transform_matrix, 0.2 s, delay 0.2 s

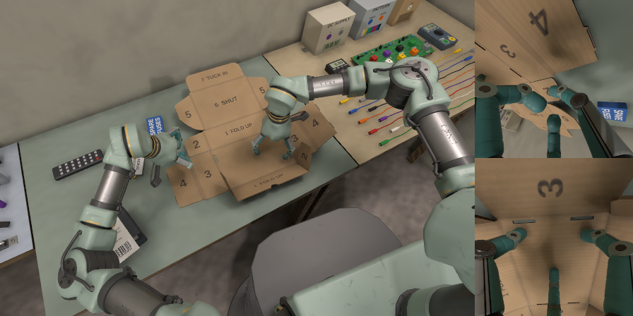R 521 -68 17, -1 1 -100, -87 49 1, 86, tips 0 -53 146, 43 27 146, -43 25 146. L 577 211 42, 26 -46 -85, 7 89 -46, 10, tips 0 0 147, 17 -10 108, -16 -9 108. Base. Camera 94 215 763, 49 -19 -85, -35 -94 1
right matrix: -0.491 -0.871 -0.010 0.521 -0.871 0.491 0.005 -0.068 0.000 0.012 -1.000 0.017; gripper: 0.086; thumb: 0.000 -0.053 0.146; index: 0.043 0.027 0.146; middle: -0.043 0.025 0.146
left matrix: -0.963 0.067 0.260 0.577 -0.062 0.886 -0.460 0.211 -0.262 -0.459 -0.849 0.042; gripper: 0.010; thumb: 0.000 0.000 0.147; index: 0.017 -0.010 0.108; middle: -0.016 -0.009 0.108
base: 0.000 0.000 0.000

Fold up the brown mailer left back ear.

right matrix: -0.493 -0.870 -0.001 0.522 -0.870 0.493 -0.002 -0.069 0.002 0.000 -1.000 0.007; gripper: 0.088; index: 0.042 0.025 0.147; middle: -0.048 0.026 0.147
left matrix: -0.939 0.103 0.329 0.624 -0.060 0.891 -0.451 0.221 -0.339 -0.443 -0.830 0.023; index: 0.017 -0.009 0.108
base: 0.000 0.000 -0.001
